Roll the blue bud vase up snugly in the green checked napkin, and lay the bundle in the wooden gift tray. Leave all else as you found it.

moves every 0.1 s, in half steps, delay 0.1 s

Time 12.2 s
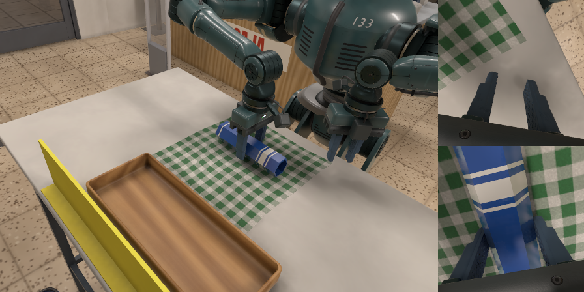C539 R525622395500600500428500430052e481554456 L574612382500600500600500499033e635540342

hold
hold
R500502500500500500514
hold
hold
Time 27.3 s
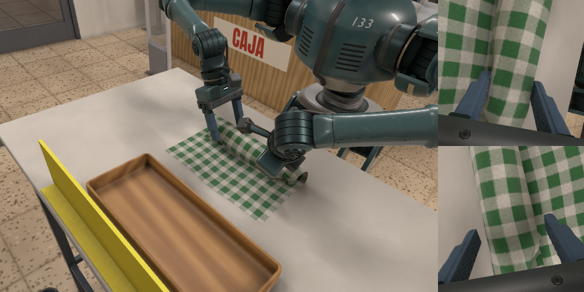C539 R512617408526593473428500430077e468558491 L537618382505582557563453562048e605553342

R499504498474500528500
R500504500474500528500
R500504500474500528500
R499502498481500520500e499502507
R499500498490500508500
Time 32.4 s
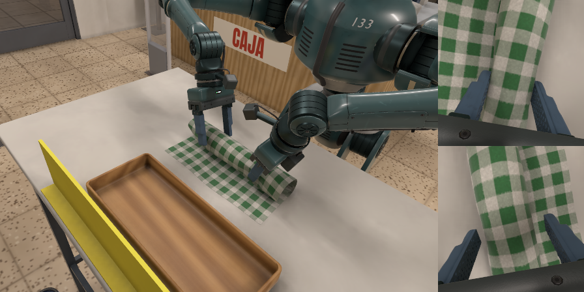C539 R504618400514591461430482431077e469556491 L529617374484592537571484569048e608546342

R495502496481500520500 L495504498519500480500
R499502498490500508500 L498502501509500491500
hold
L500502500
hold
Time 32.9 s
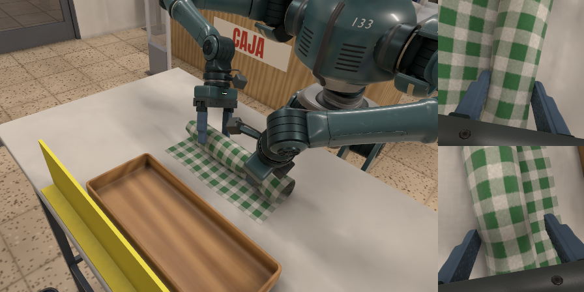C539 R503618399501586449433463436077e468557493 L528618373497587549567466566048e602551343

R499500498500500500460 L500502500500500500529
R499500498500500500460
R500500500500500500460
R500500500500500500460
R500500500500500500460
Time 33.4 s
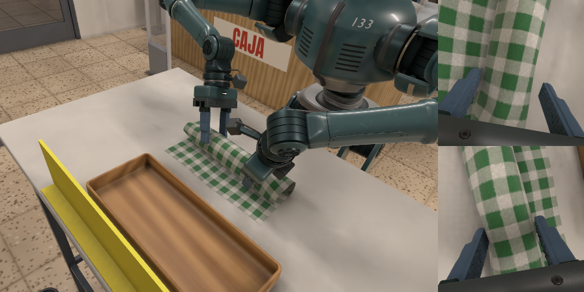C539 R503618399501586449433463436051e468557493 L528618373497587549567466566075e602551343

R500500500500500500490
R500500500500500500490
R500500500500500500490
R497500499505500497490 L496498497496500505500
R491500491515500485500 L492496493485500515500
R487498489523500476500 L490496490477500524500e524470498
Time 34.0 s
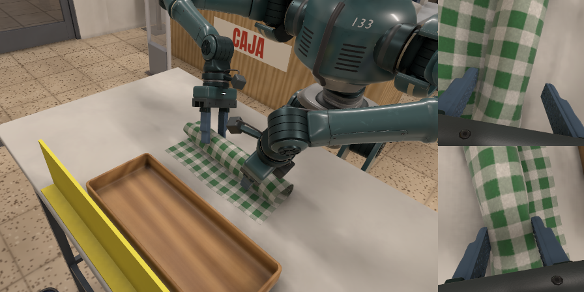C539 R503618398503587451433466434048e468557493 L527618373494588547568469567077e602551343

R488498491527500471500 L490498490473500529500
R491500491527500471500 L491498491474500528500
R493500492527500471500 L491500491474500528500
R493500492526500472500 L491502491473500529500
R493502492526500472500 L492504490472500527500
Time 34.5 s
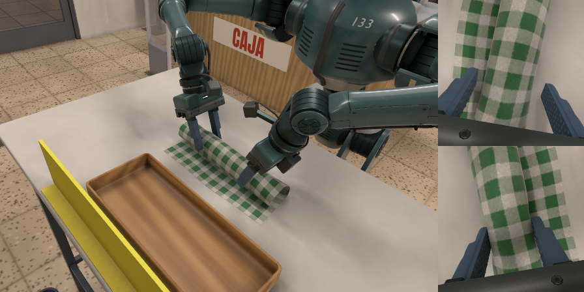C539 R500618396528593475428503430048e469558485 L525617370470593524571505570077e610544342

R494502494527500474500 L492504490473500526500
R493504495525500475500 L491504491474500528500
R494502494521500477500 L493502495479500523500
L496500497489500513500
L499500498
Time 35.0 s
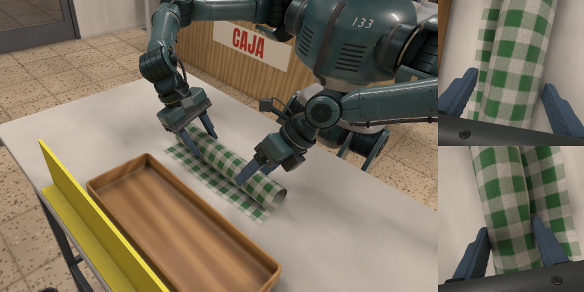C539 R498618394549587495433534435048e472562473 L523618369450586503567536565077e614539343

hold
hold
R500502500500500500529 L500500500500500500460
L500500500500500500460
L500500500500500500460
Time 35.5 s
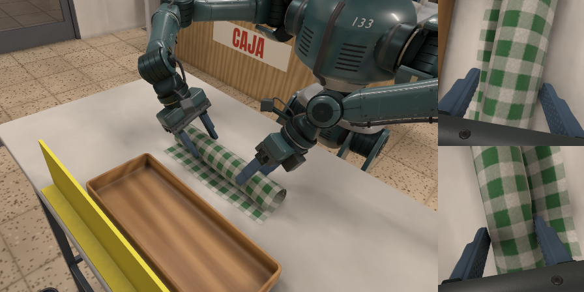C539 R498618394549587495432534435057e472562473 L523618368449586503566538565068e614539343

L500500500500500500460
L500500500500500500490
L500502500499500498490
R496498497496500505500 L498502496503500494490
R492496493485500515500e495482516 L492502490515500482490e495500498
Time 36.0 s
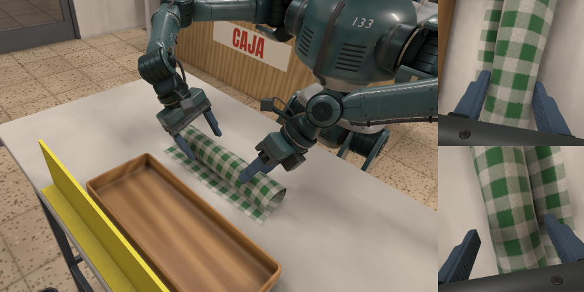C539 R498618394549587495432534434077e472562472 L523618368449586502567537565049e614539343

R490496490477500524500 L489502488525500475500e476524497
R490496490474500528500 L490500490527500471500
R491498491474500528500 L492502493529500470500
R491500491474500528500 L493502495527500471500
R491500491474500528500 L493504495527500471500
